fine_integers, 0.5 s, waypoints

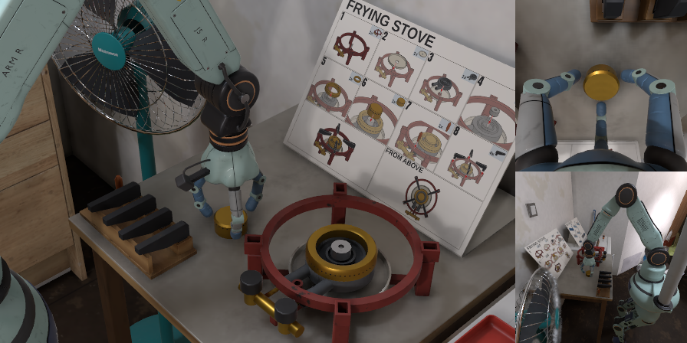R 403 62 29, 0 1 -100, 25 97 1, 66, tips 0 -41 147, 36 21 147, -35 21 147. Base. Camera 4 -892 909, 34 72 -61, 90 -43 -1
40324,6187,2852,3904,31164,94,6640,0,-4144,14661,3563,2060,14671,-3542,2067,14689,0,0,0

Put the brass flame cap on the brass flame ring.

40326,6193,2857,3901,31153,101,3888,0,-3111,14667,2819,1679,14676,-2731,1585,14694,0,0,0
